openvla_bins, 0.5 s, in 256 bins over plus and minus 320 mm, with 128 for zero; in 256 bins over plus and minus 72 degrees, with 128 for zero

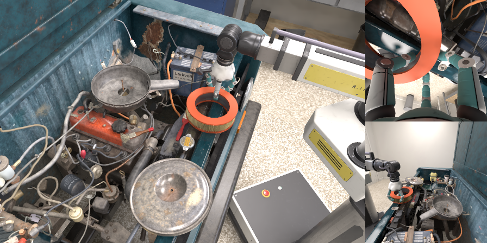R 140 -120 1117, -6 63 77, 30 -73 62, 54, tips 0 -33 147, 31 18 146, -31 18 146. Camera 1718, 6 -64 -77

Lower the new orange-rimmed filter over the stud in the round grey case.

128 128 128 128 128 128 67 128 130 128 126 127 128 130 127 128
